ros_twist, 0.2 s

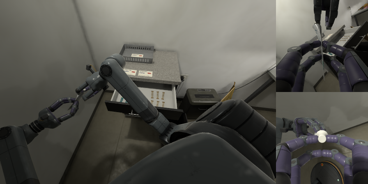R 608 -48 334, 33 65 -68, 52 -73 -45, 12, tips 22 -15 154, 22 16 155, -22 7 156, -22 -7 156. L 637 17 284, 20 -98 -2, -81 -16 -56, 0, tips 22 7 175, 22 -11 175, -22 -8 175, -22 9 175. Camera 113 -46 812, 53 -39 -75, -59 -80 0

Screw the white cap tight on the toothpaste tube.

right_twist: {linear: {x: -0.009, y: -0.013, z: 0.016}, angular: {x: 0.00, y: 0.00, z: 0.00}}
right_gripper: {position: 0.000}
right_thumb: {thumb_x: -0.002, thumb_y: -0.009, thumb_z: 0.005}
right_index: {index_x: 0.000, index_y: 0.011, index_z: 0.005}
right_middle: {middle_x: 0.000, middle_y: 0.012, middle_z: 0.008}
right_ring: {ring_x: 0.000, ring_y: -0.010, ring_z: 0.009}
left_twist: {linear: {x: 0.000, y: 0.000, z: 0.000}, angular: {x: 0.00, y: 0.00, z: 0.00}}
left_gripper: {position: 0.000}
left_thumb: {thumb_x: 0.000, thumb_y: 0.000, thumb_z: 0.000}
left_index: {index_x: 0.000, index_y: 0.000, index_z: 0.000}
left_middle: {middle_x: 0.000, middle_y: 0.000, middle_z: 0.000}
left_ring: {ring_x: 0.000, ring_y: 0.000, ring_z: 0.000}
